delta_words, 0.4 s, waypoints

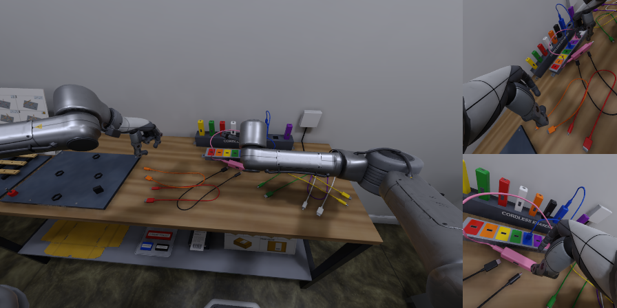R 66 481 505, -13 99 6, 42 0 91, 21, tips 14 25 134, 16 77 135, 7 47 80, -11 43 71. L -277 382 437, 0 100 0, -49 0 -87, 13, tips 16 -30 122, 18 -72 124, 7 -47 80, -10 -43 71. Base. Head 4 42. Camera 557, 0 67 74, 100 0 0

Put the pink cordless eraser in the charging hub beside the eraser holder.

R down 55 near 1 tipnear 1 ccw 1 close 1t500500500i500500500m499500500r500500500 L left 1 down 1 tipaway 0 open 1t500501500i499500500m500500500r500500500 B500500500 E500500
